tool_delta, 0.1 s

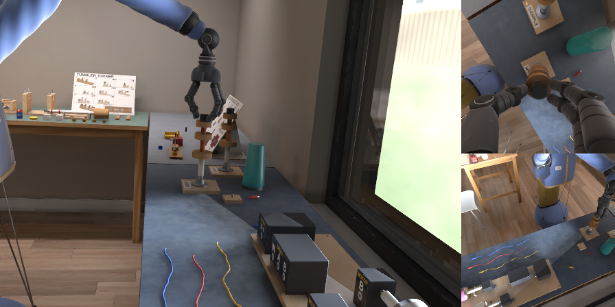R -78 248 1698, 0 100 0, 94 0 -34, 37, tips 0 -30 177, 15 29 178, -15 29 179. Base. Camera 529, 2 22 97, 100 -7 0

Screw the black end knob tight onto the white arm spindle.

R501500500500500500495t500504500i500496500m500496500 B500500500
